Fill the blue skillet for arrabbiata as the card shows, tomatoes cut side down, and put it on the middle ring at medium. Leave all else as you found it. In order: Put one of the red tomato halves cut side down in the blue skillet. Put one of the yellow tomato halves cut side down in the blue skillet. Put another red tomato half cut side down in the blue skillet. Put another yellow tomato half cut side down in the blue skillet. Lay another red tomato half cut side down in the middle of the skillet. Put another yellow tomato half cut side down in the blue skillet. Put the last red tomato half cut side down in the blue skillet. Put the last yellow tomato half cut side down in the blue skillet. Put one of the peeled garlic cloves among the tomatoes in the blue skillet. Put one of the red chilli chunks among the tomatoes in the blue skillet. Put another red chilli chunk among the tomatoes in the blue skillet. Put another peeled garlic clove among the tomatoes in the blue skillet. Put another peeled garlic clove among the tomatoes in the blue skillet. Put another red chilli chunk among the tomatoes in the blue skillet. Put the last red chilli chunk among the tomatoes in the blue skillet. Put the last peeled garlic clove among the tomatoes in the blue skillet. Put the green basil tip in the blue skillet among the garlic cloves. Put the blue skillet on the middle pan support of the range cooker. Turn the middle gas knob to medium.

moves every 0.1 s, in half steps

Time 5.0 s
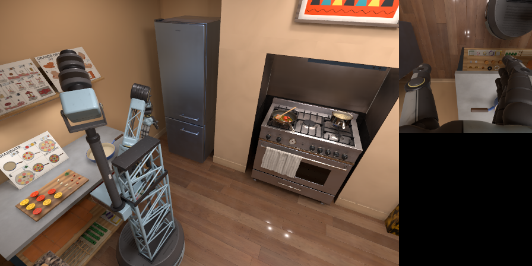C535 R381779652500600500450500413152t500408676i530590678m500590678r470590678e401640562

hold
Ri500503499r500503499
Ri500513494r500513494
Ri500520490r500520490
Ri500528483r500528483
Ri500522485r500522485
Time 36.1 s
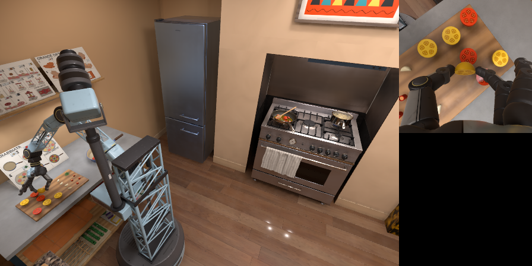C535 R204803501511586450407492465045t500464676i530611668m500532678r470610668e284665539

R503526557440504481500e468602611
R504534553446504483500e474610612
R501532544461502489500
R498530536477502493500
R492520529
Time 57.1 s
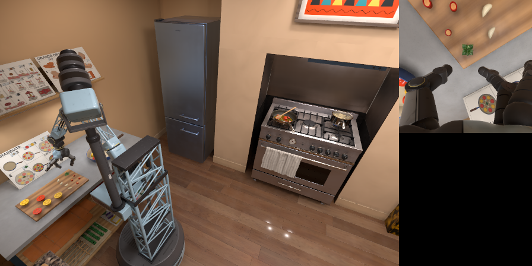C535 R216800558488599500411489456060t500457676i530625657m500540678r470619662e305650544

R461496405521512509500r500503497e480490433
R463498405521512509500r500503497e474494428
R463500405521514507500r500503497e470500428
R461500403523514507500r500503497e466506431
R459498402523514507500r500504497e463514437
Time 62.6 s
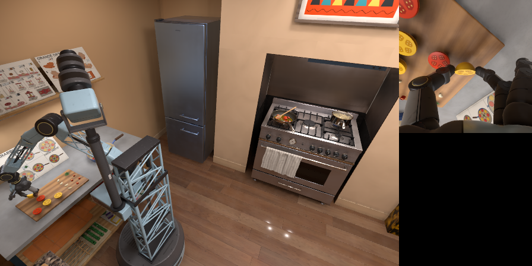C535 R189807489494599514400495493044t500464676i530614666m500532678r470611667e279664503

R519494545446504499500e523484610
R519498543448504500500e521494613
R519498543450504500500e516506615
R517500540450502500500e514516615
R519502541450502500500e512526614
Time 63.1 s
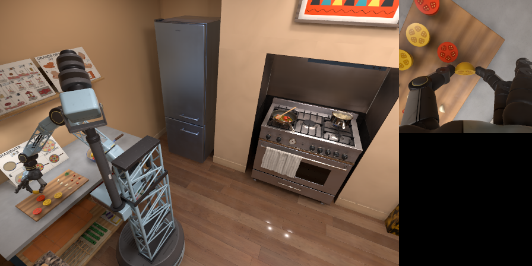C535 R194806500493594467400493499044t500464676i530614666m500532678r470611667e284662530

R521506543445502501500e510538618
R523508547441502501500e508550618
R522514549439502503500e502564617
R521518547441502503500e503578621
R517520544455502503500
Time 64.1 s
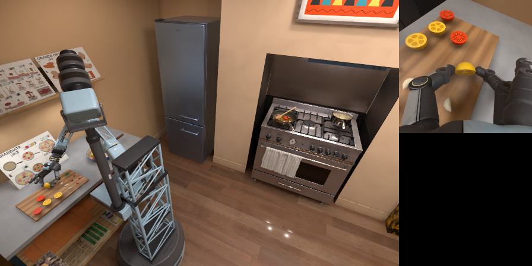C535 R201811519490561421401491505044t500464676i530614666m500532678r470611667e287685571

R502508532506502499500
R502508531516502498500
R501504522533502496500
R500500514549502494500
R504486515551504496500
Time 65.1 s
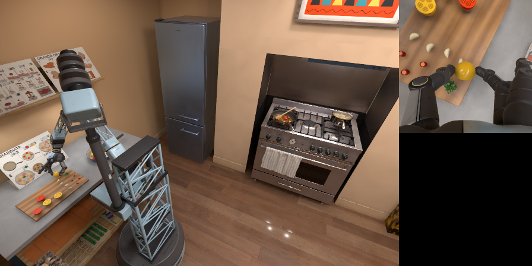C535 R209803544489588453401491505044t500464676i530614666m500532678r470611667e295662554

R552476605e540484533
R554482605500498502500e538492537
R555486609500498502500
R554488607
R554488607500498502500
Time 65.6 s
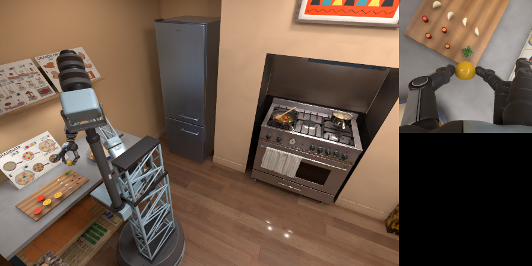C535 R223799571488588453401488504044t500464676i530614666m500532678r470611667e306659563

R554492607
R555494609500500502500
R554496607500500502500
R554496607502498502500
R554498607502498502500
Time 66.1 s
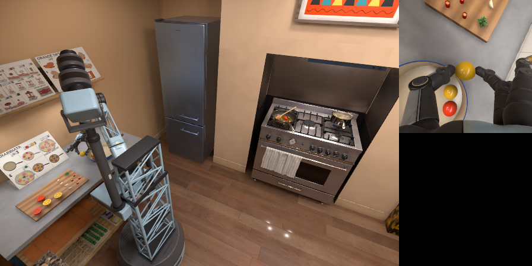C535 R236798597486587453401486503044t500464676i530614666m500532678r470611667e315662575

R554500607500498502500
R556502607500500502500
R553502609500500502500
R554504607500498502500e521532545
R550506601502498502500e519534543
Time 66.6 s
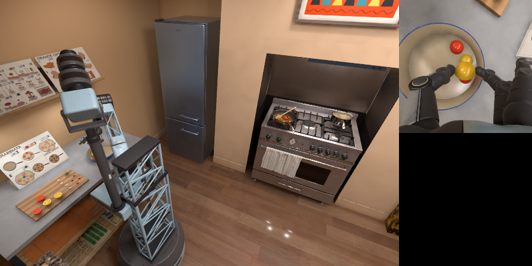C535 R252798628485587453401484501044t500464676i530614666m500532678r470611667e322669588

R546510590502500502500e519534541
R534510567500500502500e514530532
R521510543
R510508519
R503502506502500500500
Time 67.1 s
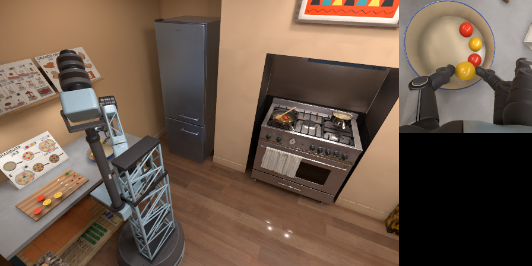C535 R258800641484586452402482501044t500464676i530614666m500532678r470611667e325676595

hold
hold
hold
hold
R498512498505496495500
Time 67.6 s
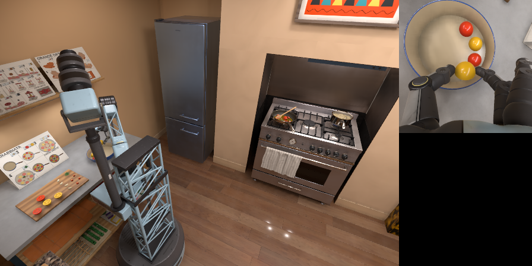C535 R258800642484587453402483501044t500464676i530614666m500532678r470611667e325676595

R498526496507494491500
R495544493509492489500
R497554496509492489500
R498554498507494493500
R498544500
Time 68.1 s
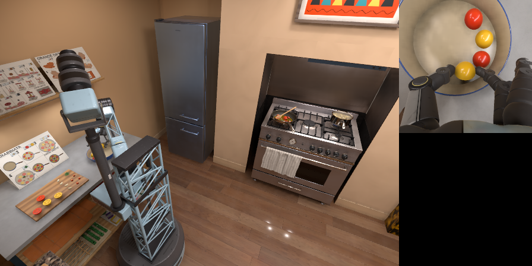C535 R258813641494591458401491494044t500464676i530614666m500532678r470611667e318680595

R502528504
R501518508
R499510508
R499506506m500497499
R500502504t500501500m500499500
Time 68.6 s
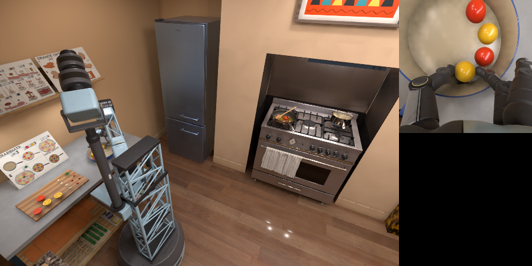C535 R258816642494591459401491494044t500465676i530614666m500532678r470611667e317684597

Rt500499500m500501500
hold
Rt500498500m500501500
Rm500501500
Rt500496500m500503500
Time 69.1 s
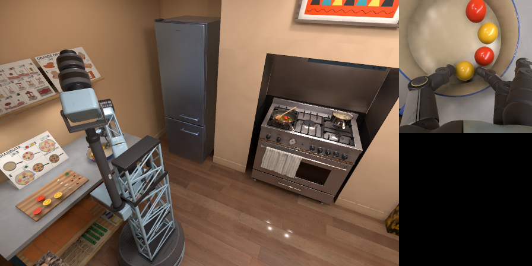C535 R258816642494591459401491494047t500463676i530614666m500534678r470611667e317684597

Rt500497500
hold
Rt500498500
hold
hold
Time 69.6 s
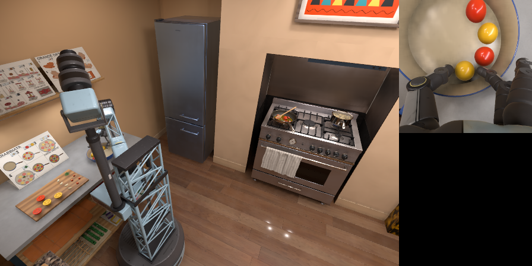C535 R258816642494591459401491494052t500460676i530614666m500536678r470611667e317684597

R498484496
R495466489502502500500t500498500m500502500
R486452462508508499500t500497500i500505496m500505500r500506495
R478450431514514500500i500508494m500504500r500510493
R468458401520520498500i500509493r500511492
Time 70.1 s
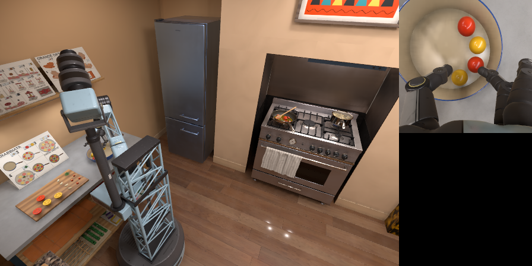C535 R254807632491594466400491501059t500458676i530619662m500540678r470619662e318673588

R465470389525522497500i500506494r500507494
R462480385525522497500i500504497r500503497
R462484385523522497500i500503497r500502498
R463486389523522495500r500503497e483444403
R465488393523520495500i500502498e493456421
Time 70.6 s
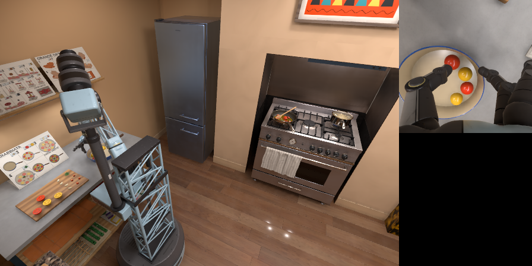C535 R244803603490599489402492520059t500457676i530624657m500540678r470620661e314653562

R464490397521520494500r500505496e498466435
R466492401519520494500e491474439
R465494403519518492500e483482440
R465496403519518492500e477488439
R467496405519518492500e473492440
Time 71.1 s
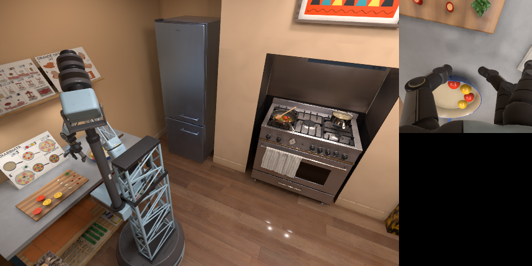C535 R236801578496600508407493535059t500457676i530625657m500540678r470623658e311646545

R465496405517518492500e470498446
R463496403517520490500e467504454
R465498405517520490500e464512461
R465498407517518490500e457514455
R467498409517518490500e451518442
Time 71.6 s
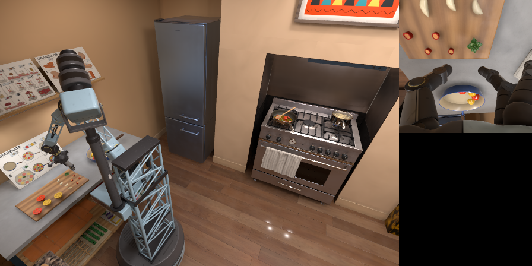C535 R228800556505598521413494548059t500457676i530625657m500540678r470623658e302648532

R465498403518520488500e446524431
R462500397518520488500e440532428
R459500392518520486500
R457500388518522484500
R455502386518522482500
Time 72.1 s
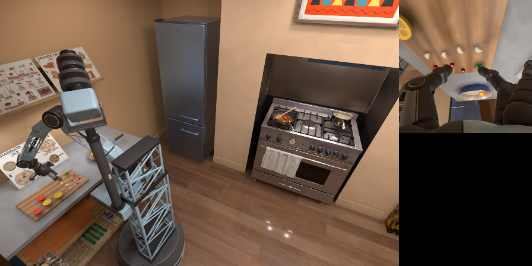C535 R217800526524591535424495565059t500457676i530625657m500540678r470623658e286656514

R456504384518522482500
R458506384518522482500
R457506386516522482500
R459508392514522482500e435596438
R461510403512520481500e440600446
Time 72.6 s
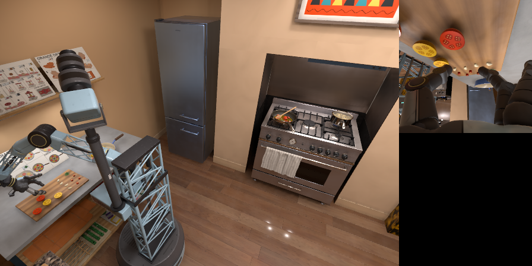C535 R206801496546579541438496578059t500457676i530625657m500540678r470623658e268677494

R471512424508514485500
R482510451505510491500
R491506477503506494500
hold
hold
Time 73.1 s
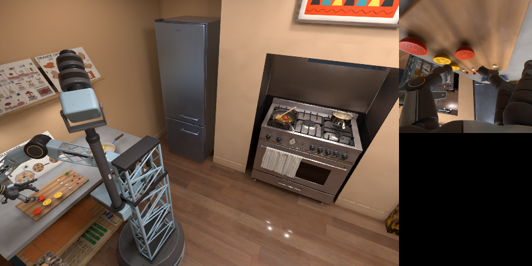C535 R203802487553574540443496582059t500457676i530625657m500540678r470623658e261691487

hold
hold
hold
R500514500
R502528500
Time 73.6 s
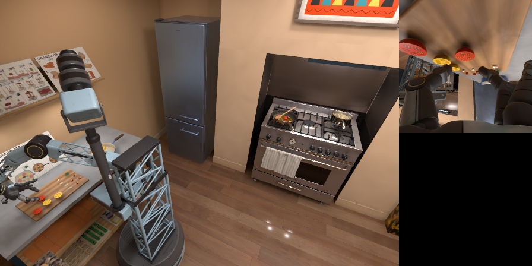C535 R203804487553574540443497582059t500457676i530625657m500540678r470623658e261692487

R502544500
R502548500
R500542500
R500526500
R500510500
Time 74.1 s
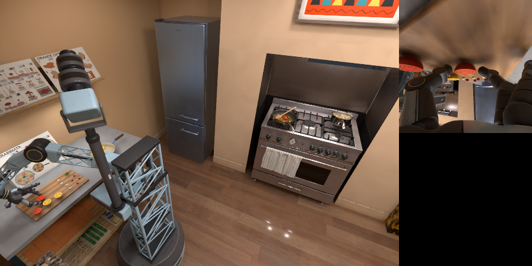C535 R203814487554574540443497582059t500457676i530625657m500540678r470623658e258698486

hold
R500500502
Rt500501500m500498500r500501499
Rt500505500m500494500
Rt500508500m500491500
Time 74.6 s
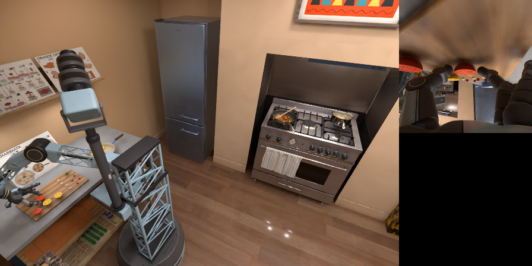C535 R203814487553574540443497582054t500459676i530625657m500537678r470623659e258698486

Rt500511500m500489500
Rt500511500m500494500r500502498
Rt500501500m500498499
Rt500500499i500496504m500494498r500499500
Ri500493506m500493498r500498502
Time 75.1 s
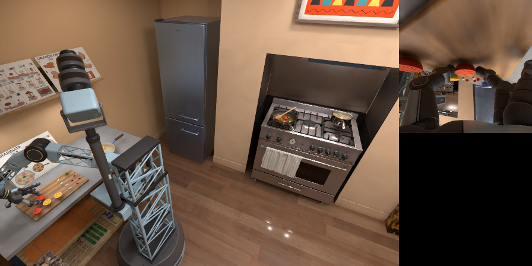C535 R203814487553574540443497582045t500464676i530623658m500532678r470620661e258698486

Rt500503499i500493506m500492498r500497502
Rt500505499m500494499r500499501
Ri500495503
R500498500498500502500
R502490504493494507500i500495503r500501499
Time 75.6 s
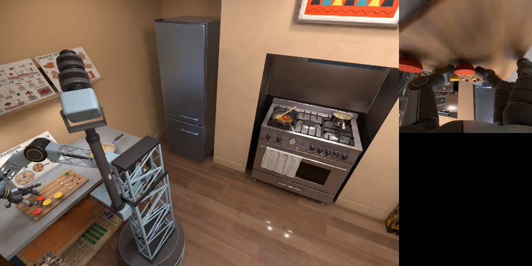C535 R203814487553575540443497582044t500464676i530614665m500531678r470617664e258697486

R503482510488488517500i500496503e527436527
R504478519481480528500e541408561
R503480525474474535500r500498501e557390579
R503480529465470538500
R505482527459468539500r500496502
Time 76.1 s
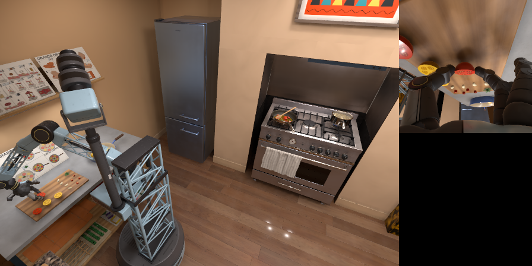C535 R203810492522593529427496568044t500464676i530611668m500531678r470615665e270675501

R504488531455466539500r500495503e580404586
R504492535453466537500e575422580
R502492532456470533500e564442574
R501494528463476526500e545466574
R499498524468480518500e531488580
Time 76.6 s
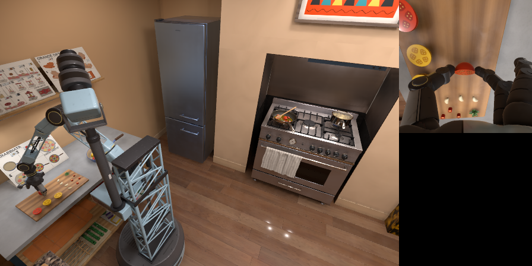C535 R203808499490599495412494547044t500464676i530610668m500531678r470610668e287657520

R497500522470480516500e523500589
R497500522470482515500e520510599
R499500522470482513500e518522605
R498502520471482511500e515532611
R498502520471482511500e515540613
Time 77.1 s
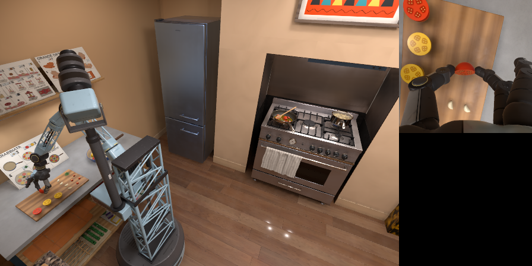C535 R202808503482593469406493533044t500464676i530610668m500531678r470610668e292659544

R497504522467482510500e516552619
R497504524465480510500e515568625
R495504524463478510500e513578622
R495504526459476509500e508588614
R492508529453472508500e498604602
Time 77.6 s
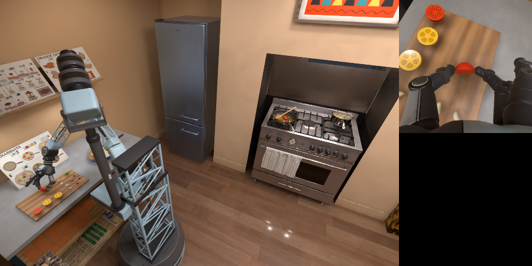C535 R201808509484577439402492516044t500464676i530610668m500531678r470610668e296675572

R492512535451472506500e490610585
R494514536463480506500e490592563
R498514534477490503500
R502512532
R502512534
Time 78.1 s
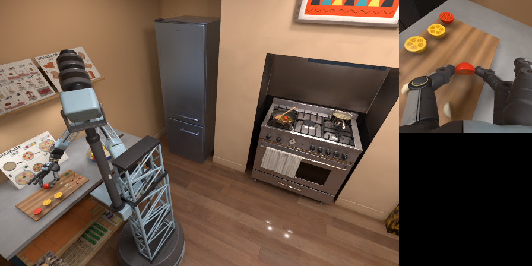C535 R201811517490561422401491505044t500464676i530610668m500531678r470610668e295694586

R500510534
R502508534504500498500
R502508531514502498500
R501506524529502497500
R502500516543502497500e495426441
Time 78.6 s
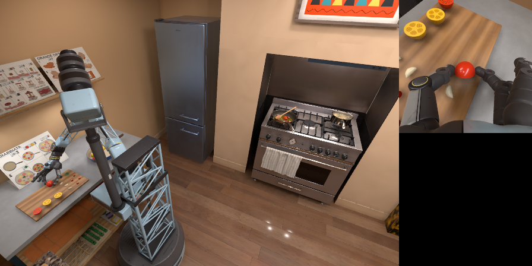C535 R201813525490571431401492506043t500464676i530610668m500531678r470610668e295690584

R503494512549504496500e492410416
R510476521543506495500e502408416
R520462533531508498500
R539456561516512500500
R554456585506516501500
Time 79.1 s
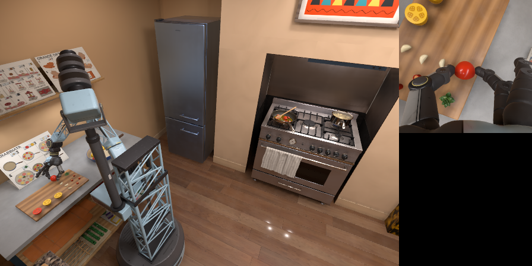C535 R205807533488587453401492510043t500464676i530610668m500531678r470610668e300669570

R562464600502518502500
R566474601502518502500
R568480603500518502500
R566484603500518502500
R568488605500518502500
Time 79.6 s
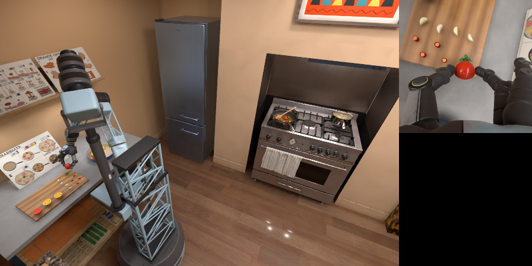C535 R224800563477587457405489528043t500464676i530610668m500531678r470610668e321660577

R568490603500518500500
R568490603502518500500
R568492603502520502500
R568494603502520502500
R568494605502520502500
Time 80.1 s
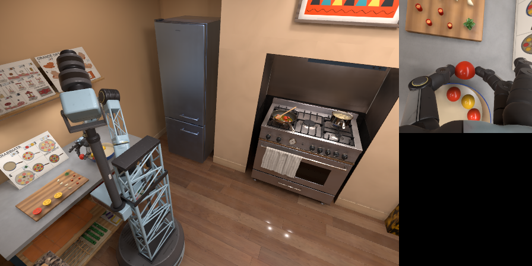C535 R242798590468587463411487544043t500464676i530610668m500531678r470610668e338657583

R566496603502518502500
R566498603502518502500
R566500605502518502500
R568502605502520502500
R568504603502520500500
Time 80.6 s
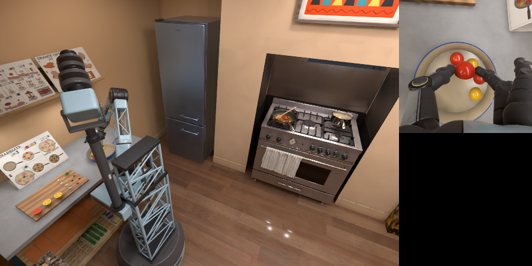C535 R259798618460587470421484559043t500464676i530610668m500531678r470610668e352657588

R566504601502520500500
R561508594502518502500
R554510583502516502500
R539512559502510500500
R522508535502506500500
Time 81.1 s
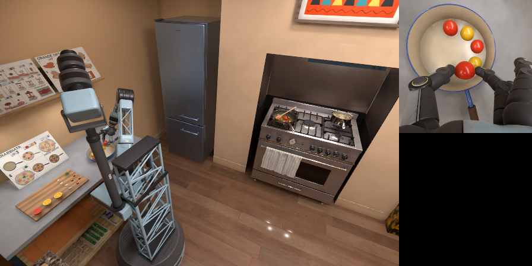C535 R273800639456587476429483569043t500464676i530610668m500531678r470610668e362661593

R510506513
R503502504
hold
hold
hold
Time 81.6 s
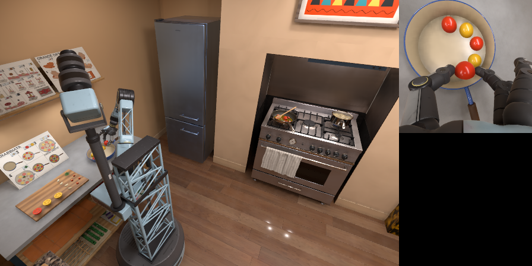C535 R273800640456587477430482569043t500464676i530610668m500531678r470610668e362662594

R500512500498500502500
R500528500495500505500
R502546500493498507500
R502554500493498507500
R498552498
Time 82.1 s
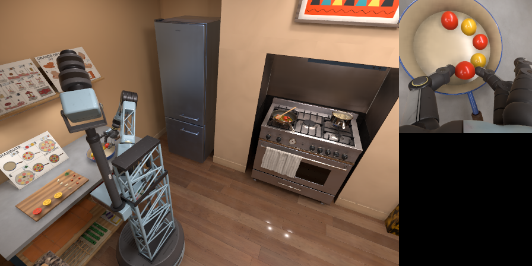C535 R274809640452584473430482569043t500464676i530610668m500531678r470610668e365669601

R500544500
R500528500
R502514502t500503500m500496500
Rt500501500m500499500
Rt500499500m500501500
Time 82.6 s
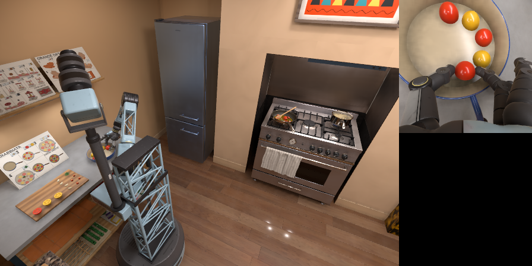C535 R274815640452583473430482569044t500464676i530610668m500532678r470610668e365674604

hold
Rt500498500
Rm500501500
Rt500496500m500503500
Rt500497500
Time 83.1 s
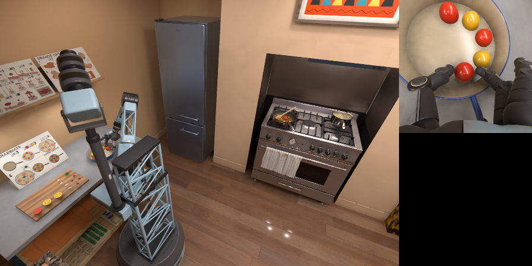C535 R274815640452583473430482569049t500461676i530610668m500534678r470610668e365674604

Rt500498500i500504497m500503500r500504497
Ri500509494m500502500r500509494
Rt500501500i500511492r500510493
Ri500509493r500509493
Ri500505496r500506495
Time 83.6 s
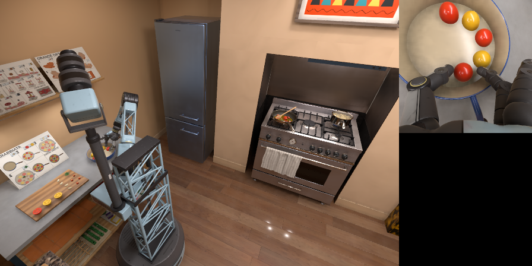C535 R274815640452583473430482569052t500461676i530621660m500536678r470621660e365674604

Ri500504497
hold
R500498500r500501499
R498484496r500501499
R497468490500502498500t500499500m500502500
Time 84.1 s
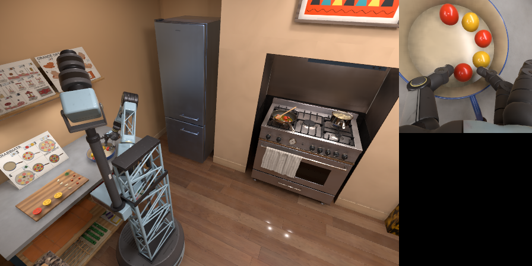C535 R273813640452583473430482569052t500461676i530624658m500537678r470624657e365673604

R489454460505504493500t500496500m500504500
R478450429512508485500
R470458402515510480500
R469470391517512478500e439418404
R469480391517512478500e448434413
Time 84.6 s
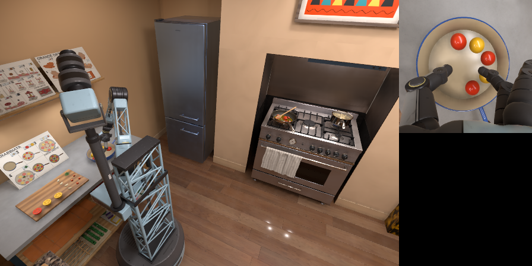C535 R267804619463592486434484574059t500458676i530624658m500540678r470624657e354654585

R469484393515512478500e446446417
R470488400515510480500e439456418
R473492410512508481500e439464422
R476492418510508481500e440472426
R475492422510508481500e444478431
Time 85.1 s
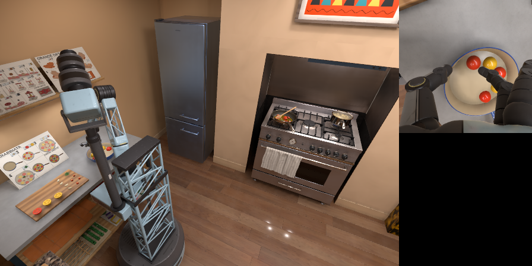C535 R261801597477597499438486577059t500458676i530624658m500540678r470624657e340643564

R473494420510508481500e448482433
R475494420510508481500e451488440
R474496416512510481500e452492446
R471496408513510479500e453498456
R470498402513510477500e451506470
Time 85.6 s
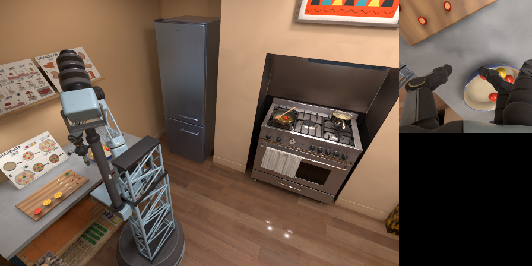C535 R254800572496599511443489581059t500458676i530624658m500540678r470624657e327640549

R470498402511510477500e451516486
R469498404511510479500e445520485
R469498404511510477500e435522472
R468500399511510475500e424528463
R465500393511510475500e418534458
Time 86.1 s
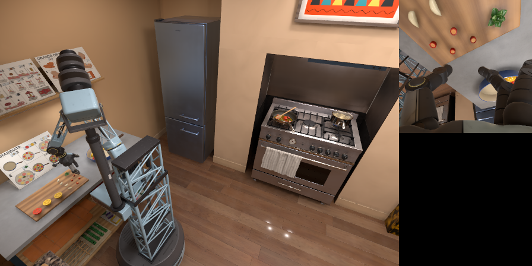C535 R247800549516597520448491585059t500458676i530624658m500540678r470624657e312645542

R465500389511510475500e413542455
R464502383511510473500e407550453
R464504381512510471500e403560450
R464506381512510471500e404568446
R464506383510510471500e406576442
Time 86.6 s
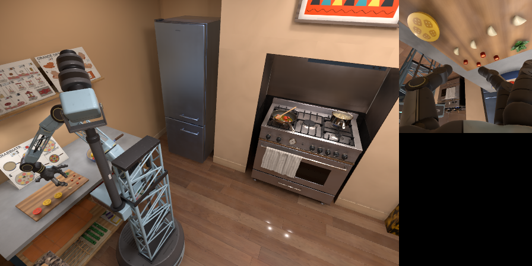C535 R239800519540587527454494589059t500458676i530624658m500540678r470624657e288658530

R465508389510510471500e410578441
R468510399507510475500e420578444
R476512418506508481500e439568454
R484512446504504486500
R491508471501502492500
